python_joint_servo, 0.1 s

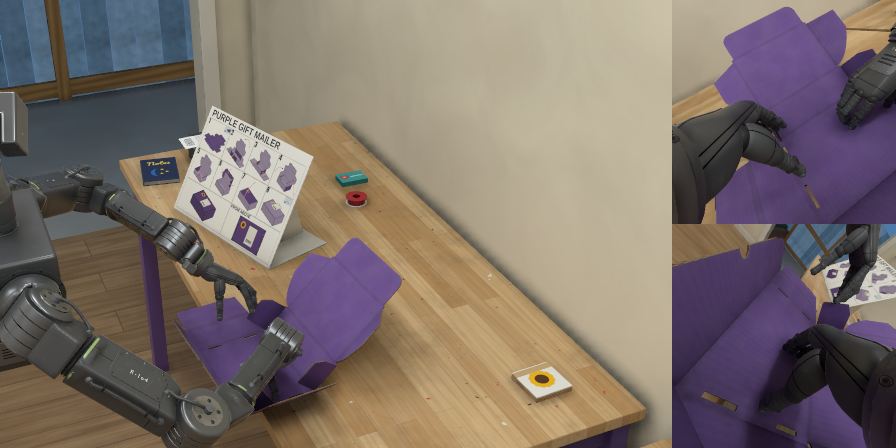R joints 47 30 -61 83 80 -61 -52, 510 -60 794, 6 0 -100, 4 100 1, 74, tips 12 -3 104, 17 83 106, 3 83 104, -10 84 102, -23 82 89. L joints 59 53 -81 117 37 -53 79, 494 108 869, -1 -35 -94, -100 6 -1, 60, tips 13 -8 107, 17 -79 107, 3 -82 106, -10 -84 102, -23 -84 88. Torso joints 708. Base. Camera -15 -1616 2118, 35 79 -50, 92 -40 0
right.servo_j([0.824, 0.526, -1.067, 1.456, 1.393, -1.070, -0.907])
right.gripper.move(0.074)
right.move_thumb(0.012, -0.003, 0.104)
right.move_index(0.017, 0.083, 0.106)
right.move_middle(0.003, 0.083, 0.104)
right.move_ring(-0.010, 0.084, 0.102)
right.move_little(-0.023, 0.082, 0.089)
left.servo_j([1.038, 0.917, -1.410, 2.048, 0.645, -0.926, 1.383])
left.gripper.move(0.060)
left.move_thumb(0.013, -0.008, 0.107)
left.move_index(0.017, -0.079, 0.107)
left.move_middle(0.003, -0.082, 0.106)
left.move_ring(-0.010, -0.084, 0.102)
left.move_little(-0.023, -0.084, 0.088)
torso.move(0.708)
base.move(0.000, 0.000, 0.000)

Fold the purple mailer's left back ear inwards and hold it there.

right.servo_j([0.821, 0.506, -1.088, 1.420, 1.368, -1.069, -0.907])
right.gripper.move(0.059)
right.move_thumb(0.013, 0.002, 0.105)
right.move_index(0.018, 0.083, 0.106)
right.move_middle(0.003, 0.081, 0.105)
right.move_little(-0.023, 0.084, 0.088)
left.servo_j([1.169, 0.961, -1.450, 2.016, 0.918, -0.860, 0.996])
left.gripper.move(0.025)
left.move_thumb(0.014, -0.034, 0.104)
left.move_index(0.017, -0.064, 0.108)
left.move_middle(0.003, -0.074, 0.105)
left.move_ring(-0.010, -0.080, 0.102)
left.move_little(-0.023, -0.081, 0.089)
torso.move(0.707)
